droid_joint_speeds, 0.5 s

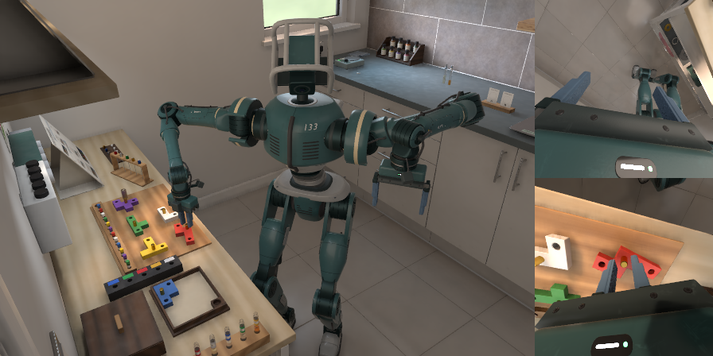R joints 96 93 -125 128 -109 68 -132, 275 -379 55, 0 0 -100, 15 99 0, 26. L joints -1 116 17 113 120 -93 28, 345 380 355, 0 0 -100, 0 -100 0, 110. Torso joints 380. Base. Camera 1339 465 1013, -78 -36 -51, -40 92 -4

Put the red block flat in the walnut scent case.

[-0.04, -0.03, -0.03, -0.03, -0.03, -0.06, 0.02, 0.77, 0.00, 0.00, 0.00, 0.00, 0.00, 0.00, 0.00, 0.00, 0.000, 0.000, 0.000, 0.000]
